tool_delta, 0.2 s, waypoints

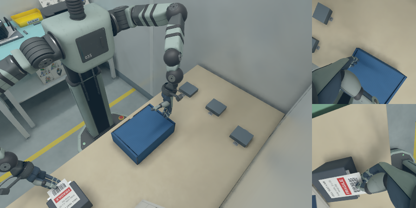R -384 837 271, 91 31 -28, -25 94 23, 2, tips 13 30 105, 18 44 106, 4 44 105, -10 46 102. L 21 729 551, -66 57 -50, -46 -82 -34, 81, tips 13 31 89, 18 -110 89, 4 -110 91, -11 -111 88. Base. Camera 1710, 1 76 65, 100 -2 0

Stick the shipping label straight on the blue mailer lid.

R500500500500500500499t501514495i499496497m500500498r500495500 L500500500t500500500i500499500m500499500r499500500 B500500500
